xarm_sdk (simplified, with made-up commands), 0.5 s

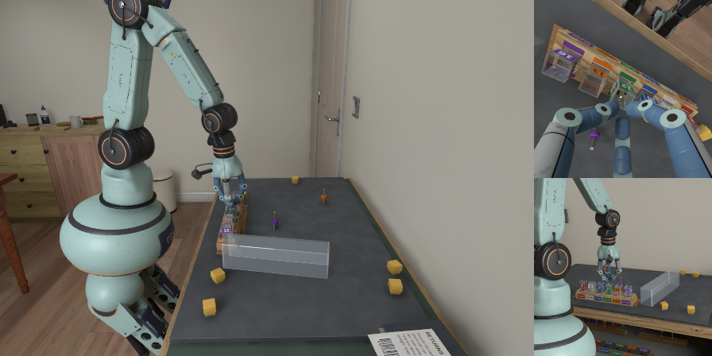R 280 -59 111, 6 7 -100, -1 100 7, 10, tips 0 -13 146, 11 6 146, -11 6 146. Base. Camera 392 -961 529, 0 93 -36, 100 0 -2
arm.set_servo_cartesian([280.3, -58.8, 110.8, 175.9, 3.5, -179.9])
arm.set_gripper_position(58)
arm.move_thumb(0.0, -13.4, 146.0)
arm.move_index(10.8, 6.2, 146.4)
arm.move_middle(-11.2, 6.1, 146.4)
base.move(0.0, 0.0, 0.0)

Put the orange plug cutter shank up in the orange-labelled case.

arm.set_servo_cartesian([366.7, -7.3, 117.9, 176.8, 2.6, -180.0])
arm.set_gripper_position(113)
arm.move_thumb(0.0, -17.4, 146.0)
arm.move_index(14.8, 8.2, 146.4)
arm.move_middle(-15.2, 8.1, 146.4)
